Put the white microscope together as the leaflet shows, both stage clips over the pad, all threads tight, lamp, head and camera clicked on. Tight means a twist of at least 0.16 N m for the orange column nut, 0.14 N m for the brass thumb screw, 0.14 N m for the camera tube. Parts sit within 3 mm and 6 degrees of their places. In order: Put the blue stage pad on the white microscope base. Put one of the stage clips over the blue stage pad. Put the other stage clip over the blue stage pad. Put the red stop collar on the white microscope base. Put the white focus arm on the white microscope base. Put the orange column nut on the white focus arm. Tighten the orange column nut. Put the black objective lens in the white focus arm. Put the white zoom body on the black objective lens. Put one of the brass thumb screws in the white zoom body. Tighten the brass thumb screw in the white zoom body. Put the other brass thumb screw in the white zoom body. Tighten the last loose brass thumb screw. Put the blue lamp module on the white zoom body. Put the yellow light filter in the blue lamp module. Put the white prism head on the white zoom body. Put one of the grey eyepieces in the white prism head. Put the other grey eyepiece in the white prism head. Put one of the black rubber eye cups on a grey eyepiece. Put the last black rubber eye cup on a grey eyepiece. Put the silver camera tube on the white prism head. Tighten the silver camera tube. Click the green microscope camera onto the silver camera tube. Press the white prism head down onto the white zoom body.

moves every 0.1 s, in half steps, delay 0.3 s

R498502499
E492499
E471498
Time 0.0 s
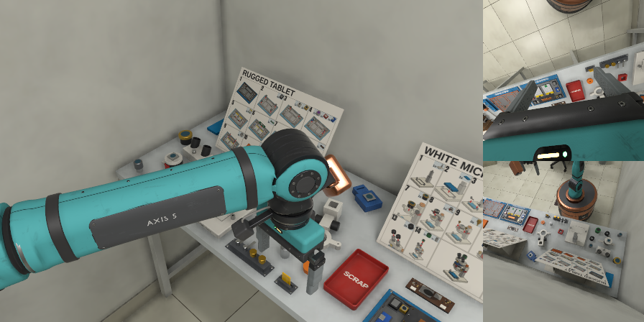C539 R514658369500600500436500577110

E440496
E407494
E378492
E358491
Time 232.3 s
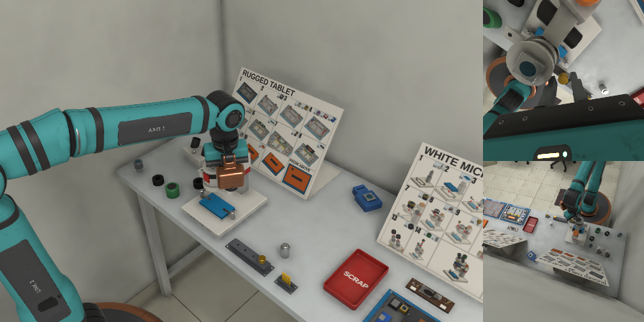C539 R483698472500600501599500515027

hold
hold
hold
R500502498500486500500
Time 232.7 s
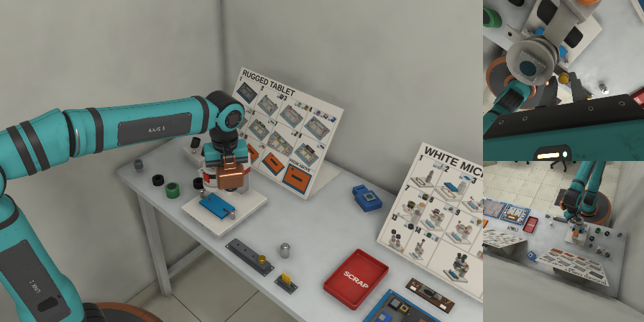C539 R483698472500600501599500515025

R500502498500470500500
R500502498500444500500
R498500498500422500500
R499500498500406500500
R499500497500400500500
R500500496501398498500
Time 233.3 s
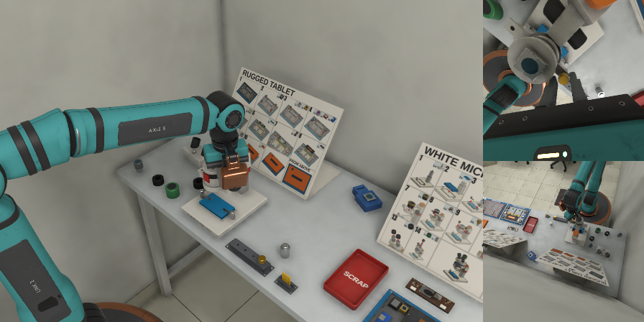C539 R483699472500600500594500534025

R500500497501402498500
R499500496502418499500
R499500498500440500500
R499500498500464500500
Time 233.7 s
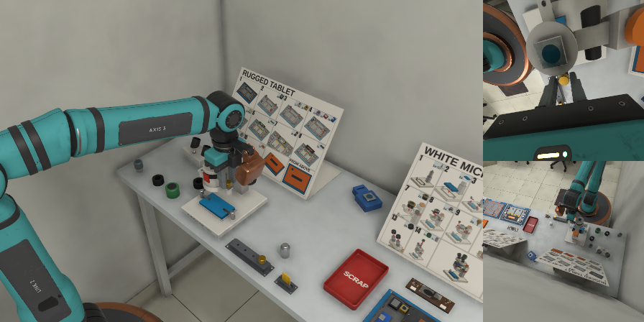C539 R483699472499600500566500575025

hold
hold
hold
hold
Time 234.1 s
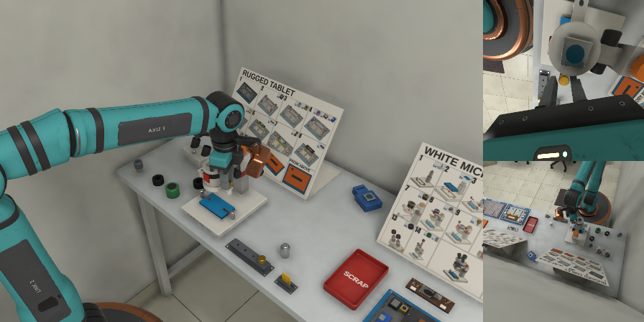C539 R483699472500600500532500595025

hold
R501498496
hold
R503496495
hold
R501498498
hold
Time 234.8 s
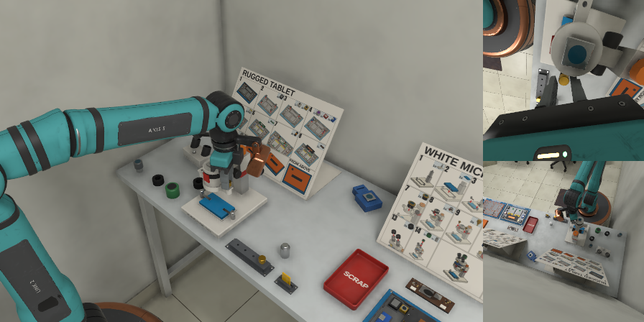C539 R483699472500600500529500596025

hold
R499500498500500500494
hold
R499500496500500500494
hold
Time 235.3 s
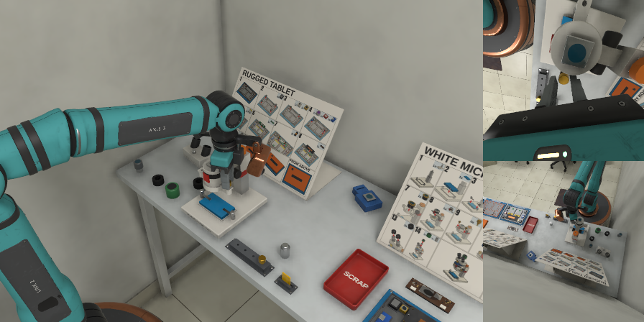C539 R483699472500600500529500596025

R499500496502500499494
hold
hold
hold
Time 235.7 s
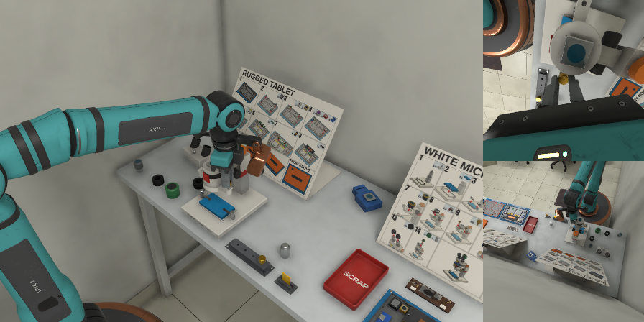C539 R483699472500600500529500596019

R499500496501514502500
R499500496501526502500
R499500496501536502500
R500500496500540500500
R500500496498540501500
